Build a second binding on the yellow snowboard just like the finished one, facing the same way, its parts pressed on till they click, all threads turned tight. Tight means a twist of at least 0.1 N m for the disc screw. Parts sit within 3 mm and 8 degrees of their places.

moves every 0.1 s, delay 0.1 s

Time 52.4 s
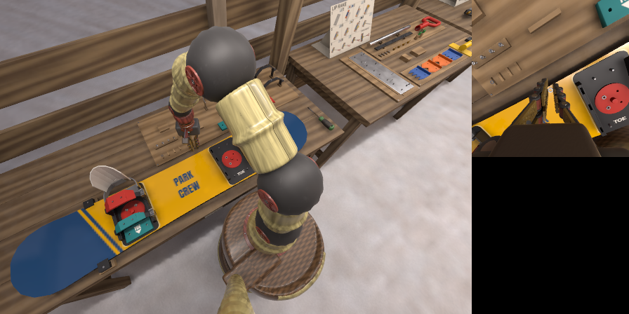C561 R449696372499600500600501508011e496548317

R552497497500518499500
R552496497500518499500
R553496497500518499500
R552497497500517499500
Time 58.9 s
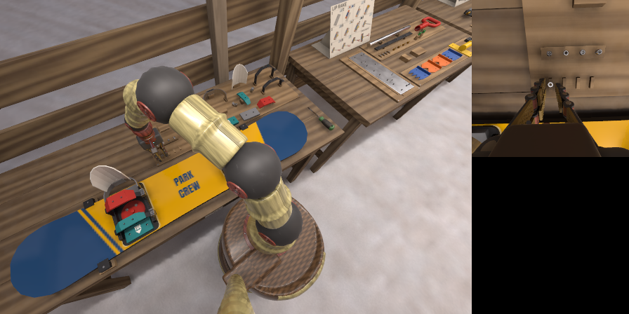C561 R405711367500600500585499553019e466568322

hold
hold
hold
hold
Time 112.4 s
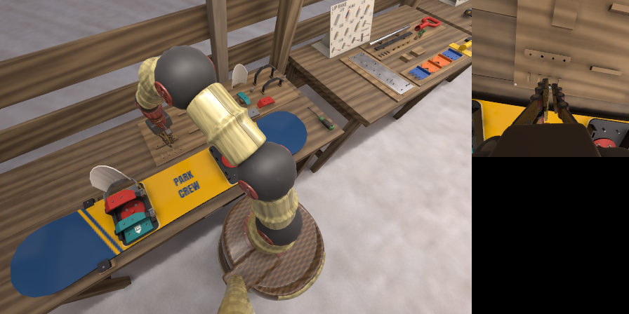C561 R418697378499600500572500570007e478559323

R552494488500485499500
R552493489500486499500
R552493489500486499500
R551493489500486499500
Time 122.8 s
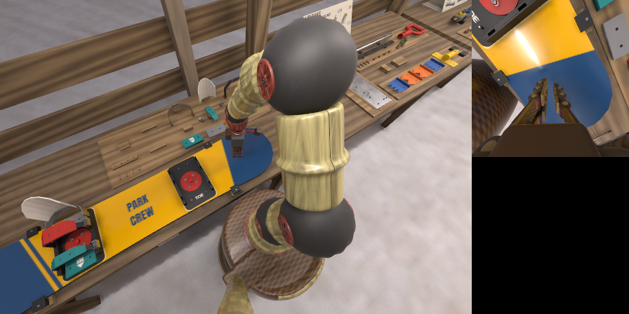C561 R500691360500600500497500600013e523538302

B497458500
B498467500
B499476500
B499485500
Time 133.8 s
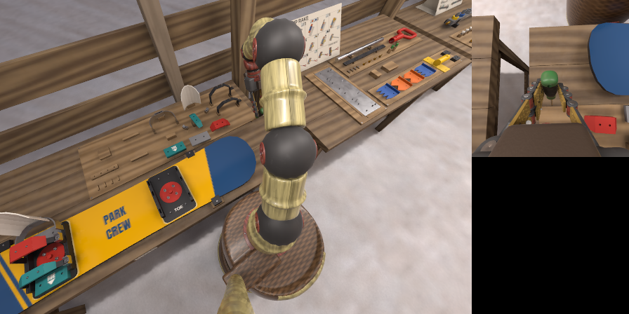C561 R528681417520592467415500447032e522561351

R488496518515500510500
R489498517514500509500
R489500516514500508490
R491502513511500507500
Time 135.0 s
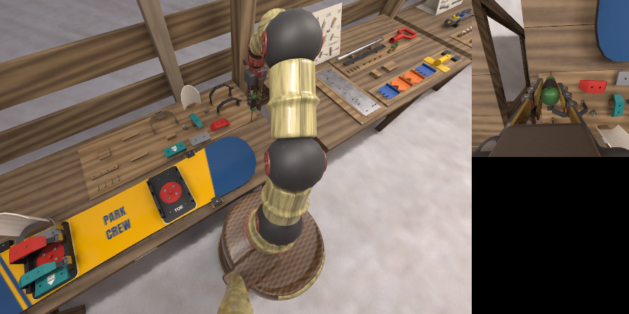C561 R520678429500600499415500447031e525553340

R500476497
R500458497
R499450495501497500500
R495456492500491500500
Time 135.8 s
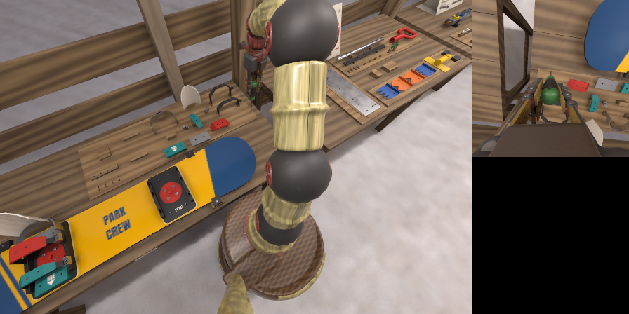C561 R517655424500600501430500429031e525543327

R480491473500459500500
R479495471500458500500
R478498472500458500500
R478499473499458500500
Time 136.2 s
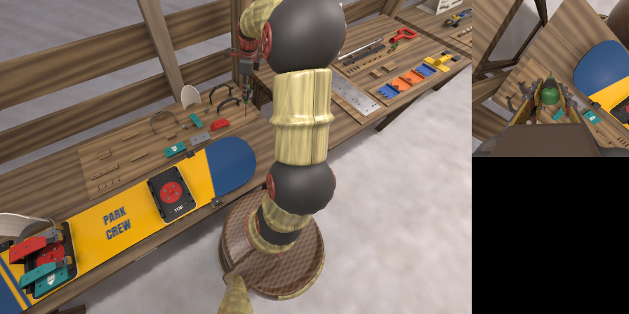C561 R510651415500600501474501403031e523539318

R478499473499458500500
R479500473500458500500
R479500472500458500500
R479499472499458500500
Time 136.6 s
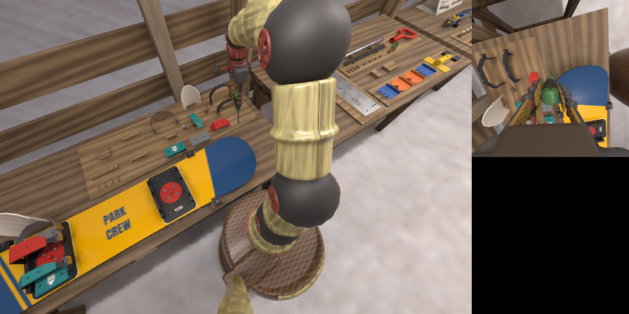C561 R499652403500600501543501410031e521536310

R479499473499458500500
R479500474500458500500
R479500473500458500500
R479500472500458500500
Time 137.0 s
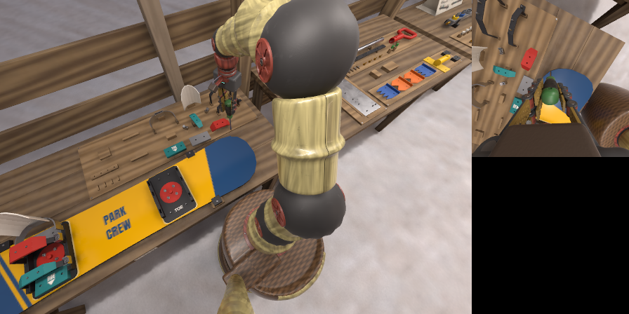C561 R490652391500600501588500453031e520534303

R479500473500458500500
R480500473499458500500
R480499474499458500500
R480500474500458500500
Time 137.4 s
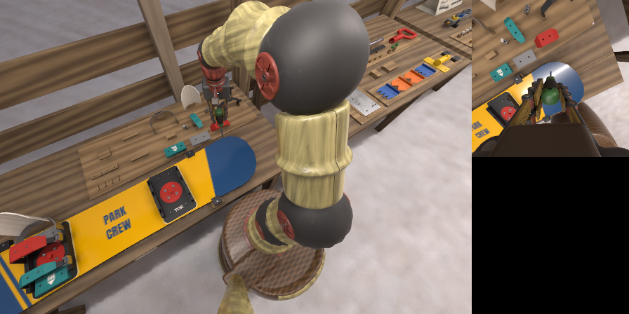C561 R481653380500600501599500514031e519533296

R479500473500458500500
R480500473499458500500
R480499473499458500500
R480500473499458500500
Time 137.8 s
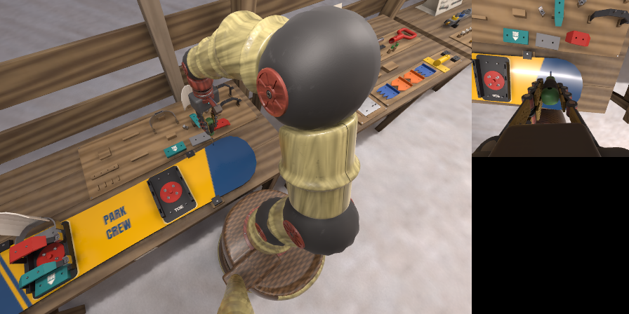C561 R471654369501600501571499570031e519532291

R480500474500458500500
R480500474500458501500
R480500474499458501500
R480499474499458500500
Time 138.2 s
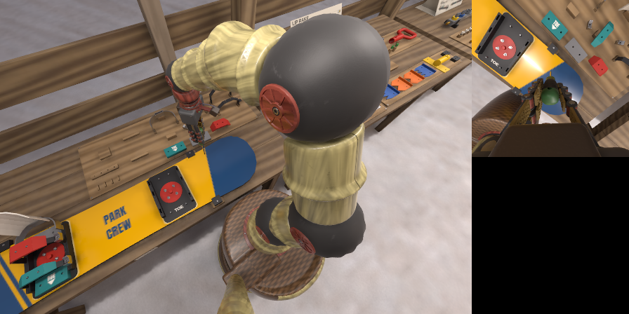C561 R462654357501600501516499599031e519531287

R480500474500458500500
R480500473500458500500
R481500473499458501500
R480499474499458501500
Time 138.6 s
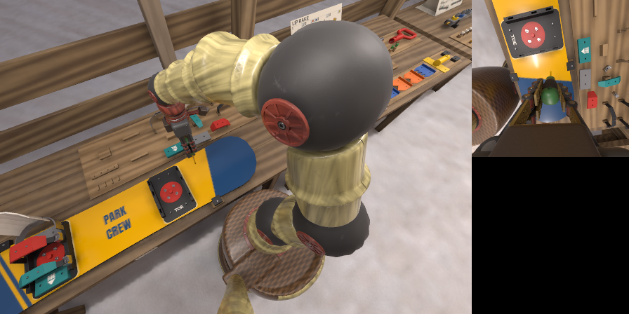C561 R453655346501600501454499589031e519531284

R480500474500458500500
R480500474500458500500
R480500474499458500500
R480499474499458501500
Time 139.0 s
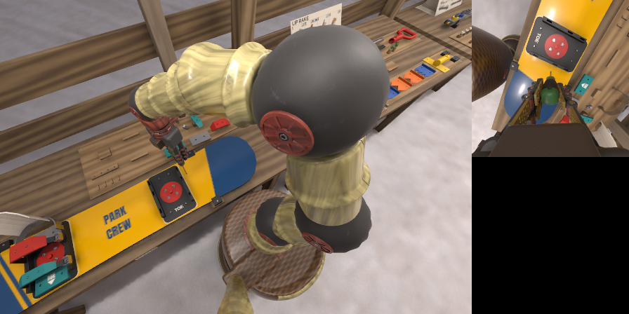C561 R445656336501600501414500552031e517531283

R481500474499458501500
R482501475500459500500
R483504477500463500500
R489512484499475500500
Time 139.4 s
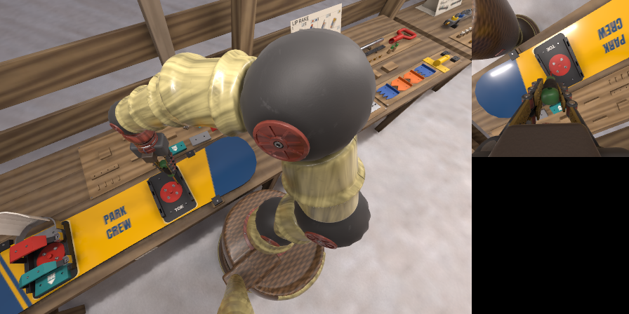C561 R435656324500600501401501483031e514532283

R496518492499488501500
R500513498499496501500
R502503500500499501500
hold
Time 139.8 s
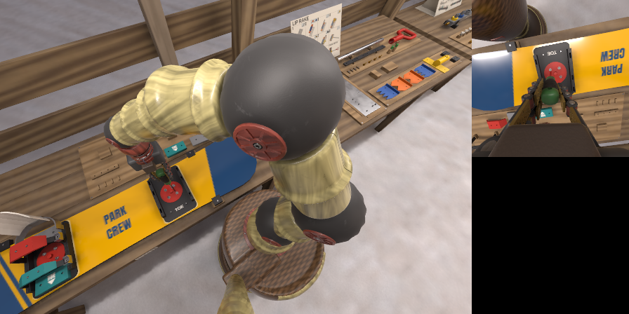C561 R432662319500600500408500460031e510533284

R502498499500500500500
hold
R502502499
R503505499
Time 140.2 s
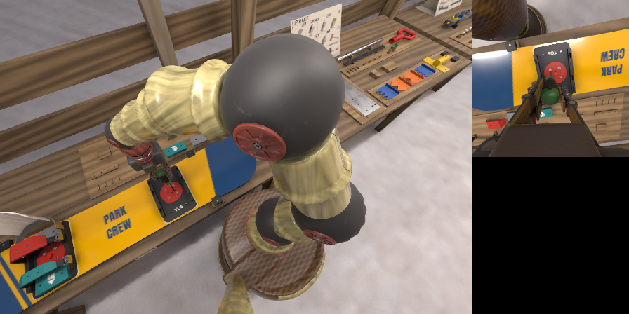C561 R431663319500600500409500460031e510533284

R503507499
R502506500500504500500
R503504500500522500500
R505504500500542500500
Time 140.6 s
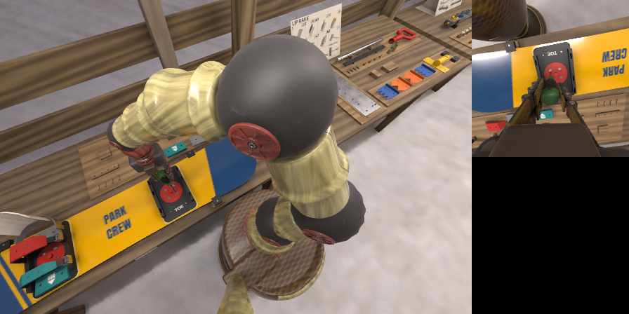C561 R432665319500600500408500461031e509534284

R505504499500552500500
R505504498500554500500
R505504497500554500500
R504504497499554501500
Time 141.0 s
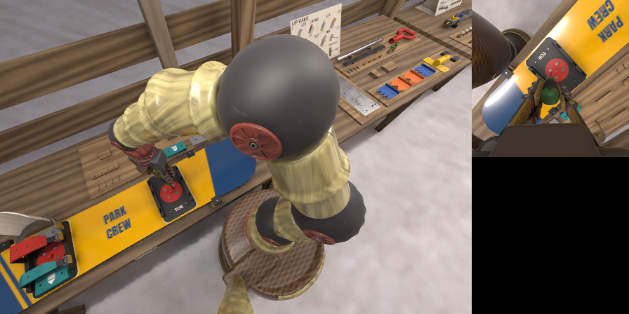C561 R433665319500600500404500529031e509533284

R504504497499554501500
R503504496499554501500
R502504496499554501500
R501505496499554502500
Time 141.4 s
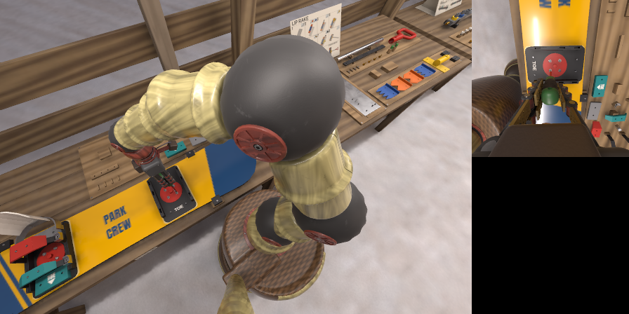C561 R434665318501600501454500589031e509533284

R500504496499554502500
R500504496499554502500
R499504496499554502500
R499504497500551502500
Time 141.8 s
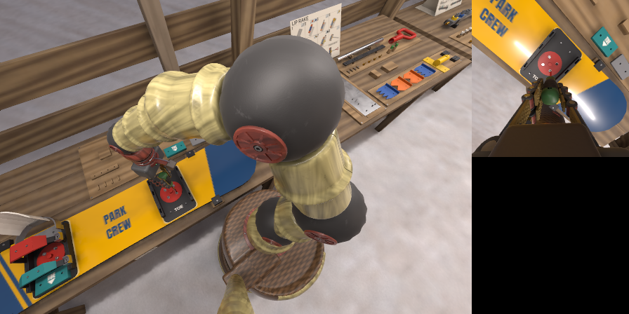C561 R433665317502600500531499595031e509533283

R499504498500532503500
R500504499500512503500
hold
hold
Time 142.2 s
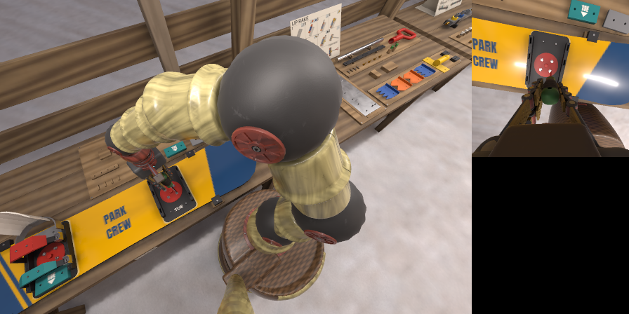C561 R433665316502600501572498569031e509533283

R500500500
R500497500499496502500
R502496501499478501500
R503495501500458501500
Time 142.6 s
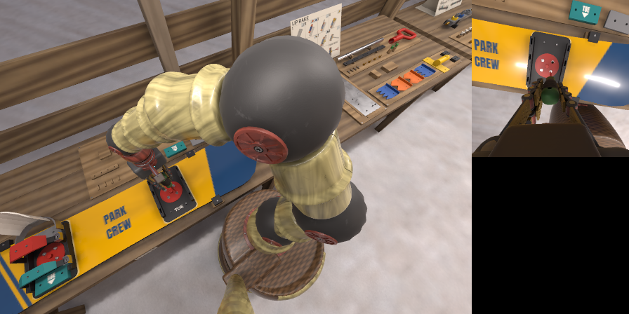C561 R433665316501600500571499571031e510533283

R504497501501449501500
R504498502501447500500
R503498502500447499500
R501498503500447500500
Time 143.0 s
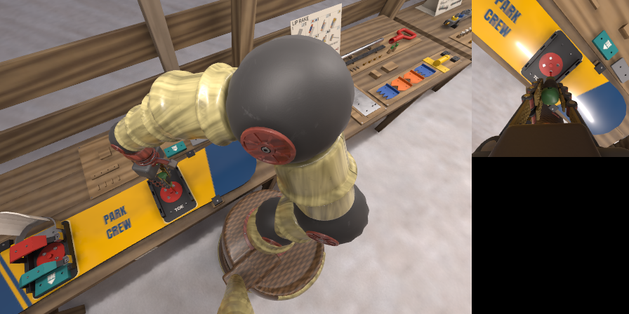C561 R434665316499600500519500598031e511533283

R501498503500447500500
R502498502501447500500
R501498502501446500500
R500498502500446500500
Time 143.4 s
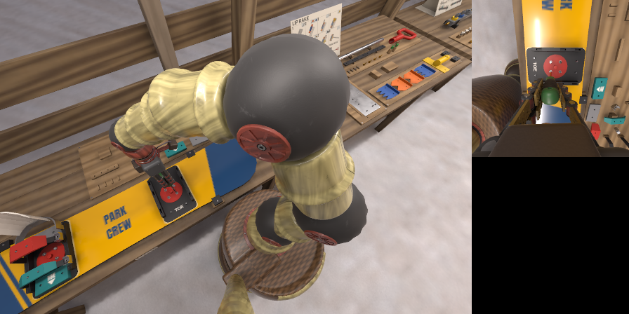C561 R434664318500600500435500576031e511533283

R499499502500447500500
R499499502500447500500
R499498501501447500500
R499498500500450501500
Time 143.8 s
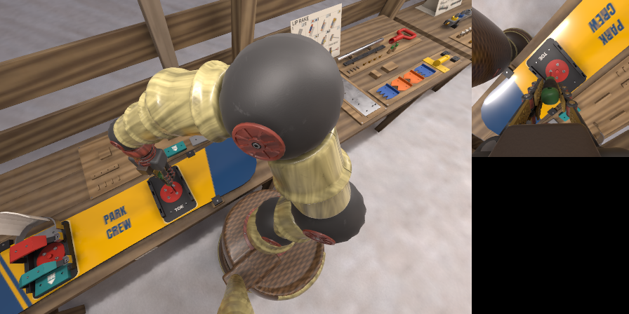C561 R433665319501600500400501507031e510533284

R500502499500469501500
R501505500500492500500
R503504500500520500500
R504504500500542500500
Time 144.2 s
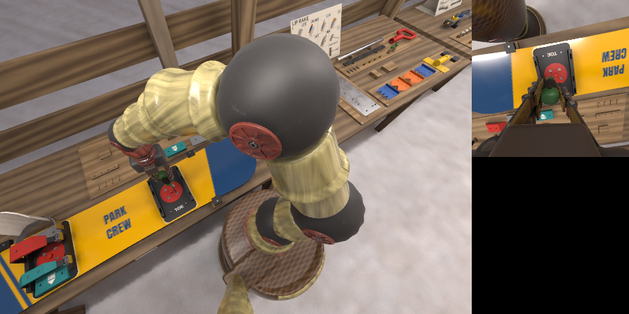C561 R432665319500600500408500462031e509533284

R504504499500553500500
R504504498500555500500
R504504497500554501500
R504504497500554501500
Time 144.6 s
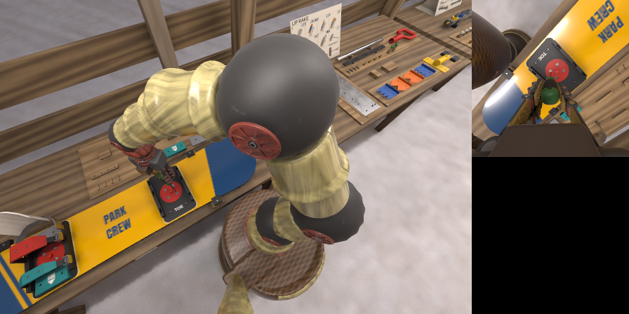C561 R433665319501600500404501529031e509533284

R503504497499555501500
R502504497499555501500
R501504496499555502500
R501504496499554502500
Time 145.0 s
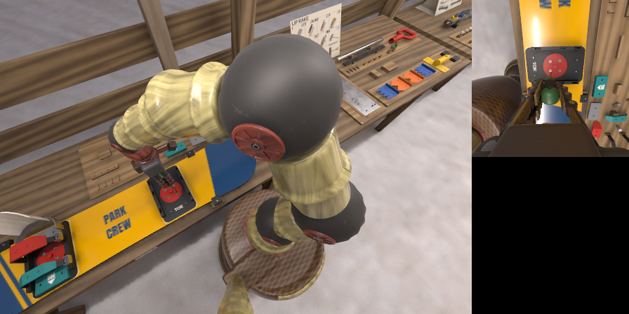C561 R433665318501600500446500584031e509533284

R501504497499554502500
R500504497499555502500
R499504497499555502500
R499504497500551502500
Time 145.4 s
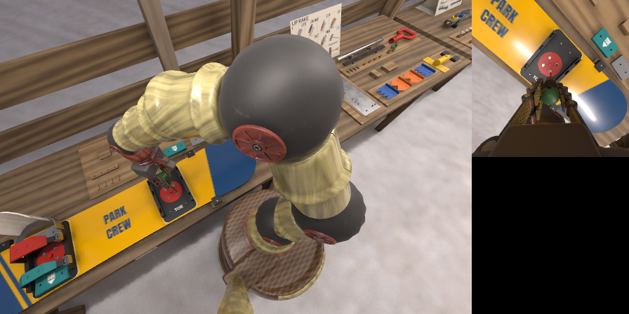C561 R433665317501600500532499595031e509533284

R500504498499532502500
R501504499499512502500
hold
hold
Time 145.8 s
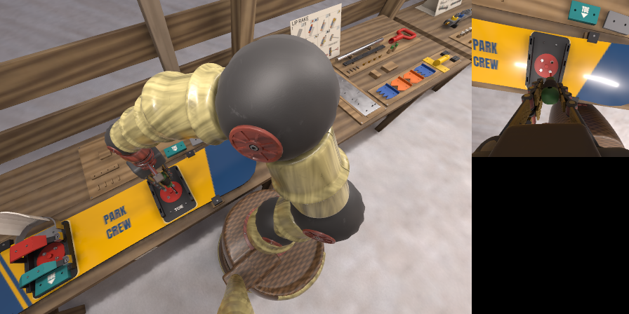C561 R432665316502600501572498570031e508533284

R500500500
R499497501499497502500
R501496501500479502500
R503496500500459501500
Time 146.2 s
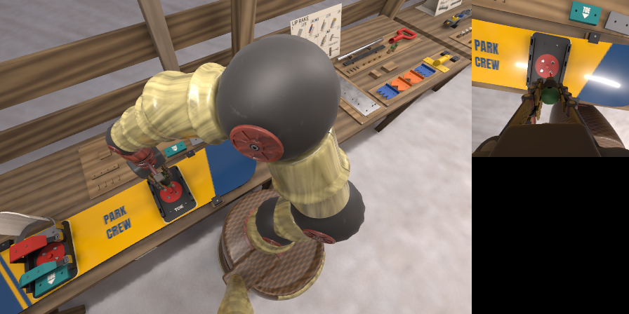C561 R432665316501600500571500571031e509533284

R504497500500449500500
R503498501501447500500
R502498501501446500500
R502498501500446500500
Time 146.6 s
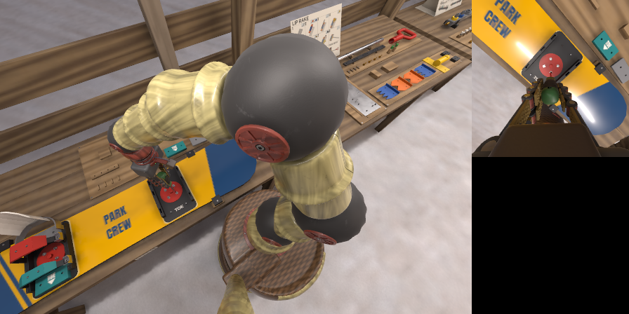C561 R433665317500600500510500600031e510533283

R502498501500447500500
R502499501501447500500
R502499501501446500500
R501498501500446500500
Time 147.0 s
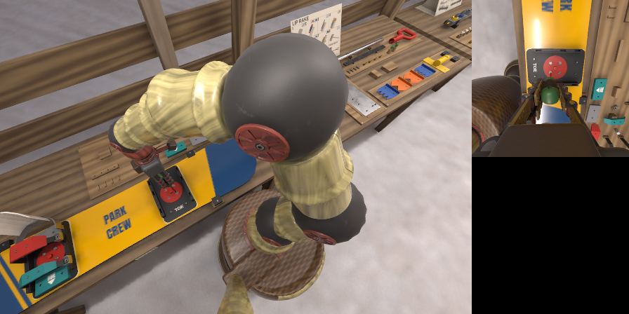C561 R433665317500600499443500582031e511533283

R501498501500447500500
R501498501501447500500
R501498501501447500500
R500499500500450500500
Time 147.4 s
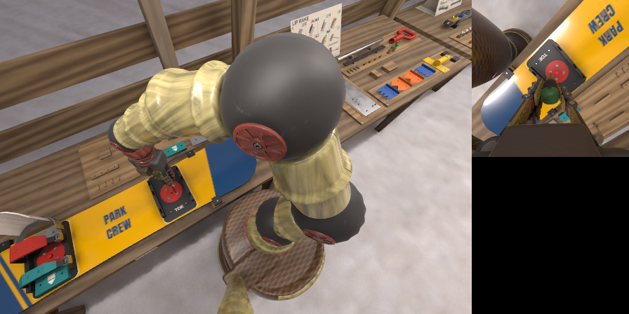C561 R433665318500600500401500517031e510533283

R500502500500469500500
R501505500500492500500
R502503500500520501500
R502502500500542501500
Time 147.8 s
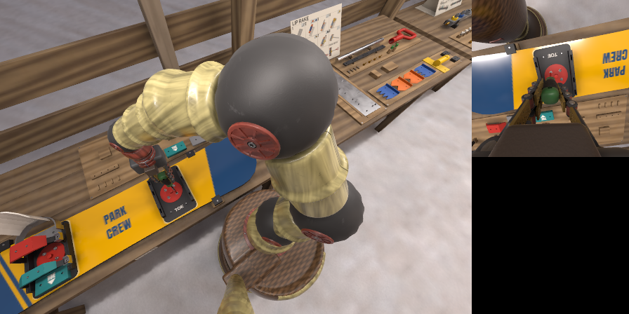C561 R433666318501600500408501462031e509533284

R502502499500553501500
R502502499500555501500
R502502498500554501500
R502502498500554501500
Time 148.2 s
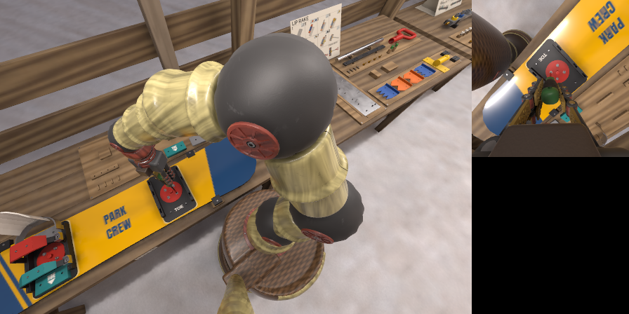C561 R433666318501600500404501529031e508533284

R501502498500555501500
R501502498500555501500
R501502498500554502500
R501502499500554502500
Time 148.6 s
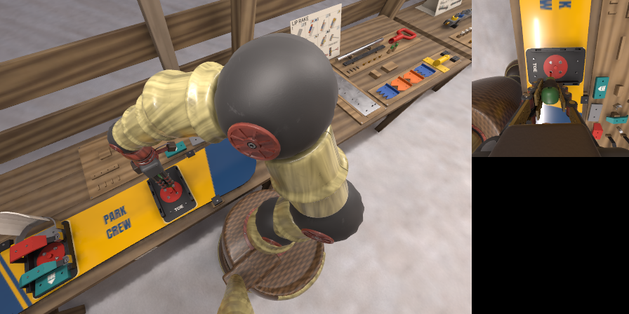C561 R433666317501600500454501589031e508533284

R500502499500555502500
R500502499500555501500
R499502499500554501500
R500502499501554502500
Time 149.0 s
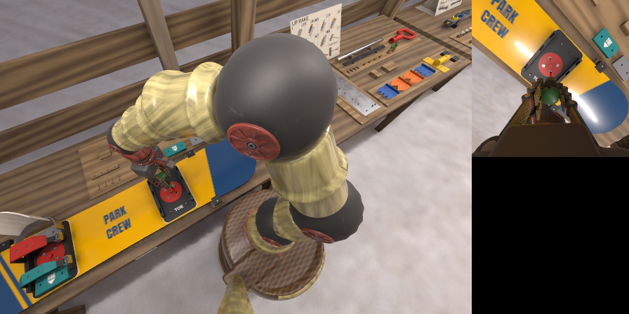C561 R432666317501600500531500595031e508533284

R500502499501555502500
R500502500501555502500
R500502500500554502500
R500502501500554502500
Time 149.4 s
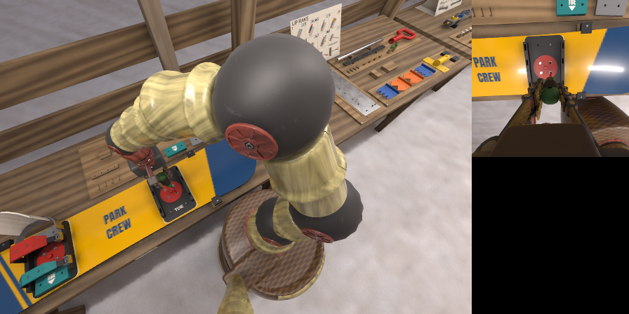C561 R432666317501600500590499544031e508533284

R500502501501555502500
R500502500501555502500
R500501501501554502500
R500501501501554502500
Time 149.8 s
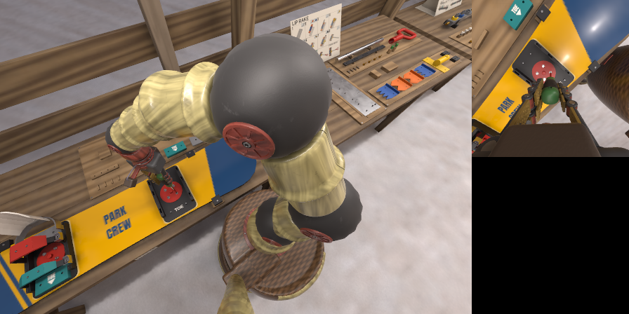C561 R432666317501600500597499476031e507533284

R501501501501554502500
R501501501501551502500
R501501501501532502500
R501501501501512502500
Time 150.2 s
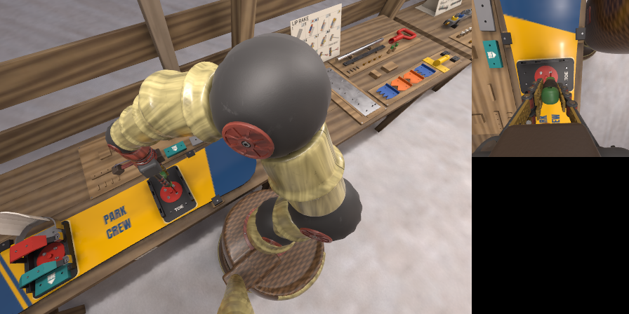C561 R432666317501600500551499414031e507533285

hold
R500501500501501501500
hold
hold
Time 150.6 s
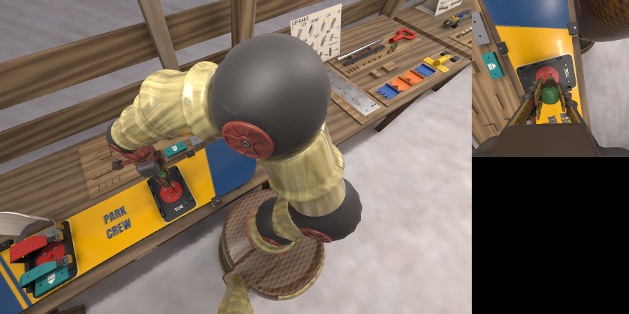C561 R431666318501600500534499406031e507534285

R502497500
R502494499501497502500
R502494499501478502500
R502495499500458501500
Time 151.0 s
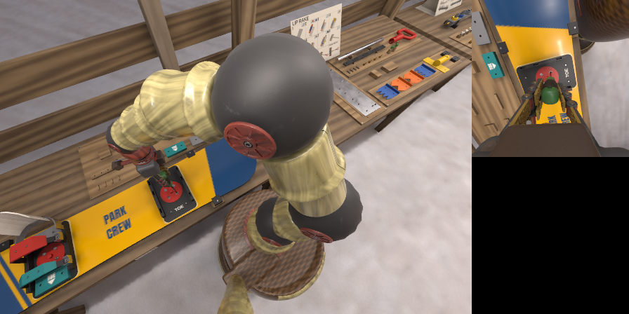C561 R432666317501600500534499406031e508533284

R502498499500449500500
R502498499500447500500
R502499499500447499500
R502498499500447500500
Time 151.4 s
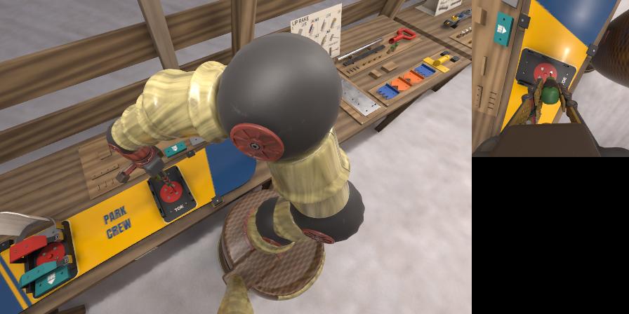C561 R432665317500600500587500451031e509533284

R502498499500447500500
R503498499501447500500
R503498499501446500500
R502498500500446500500
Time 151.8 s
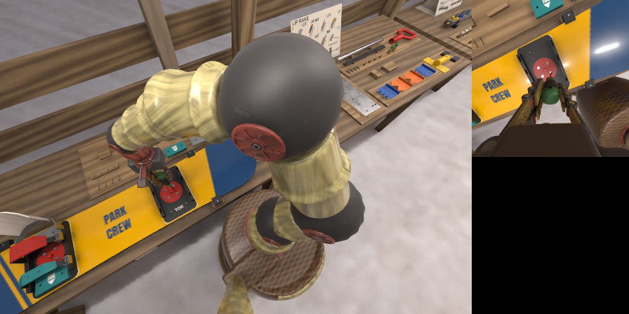C561 R432665317500600500598500518031e510533283

R502498500500447500500
R502499500500447500500
R503499500500447500500
R503498501501447500500
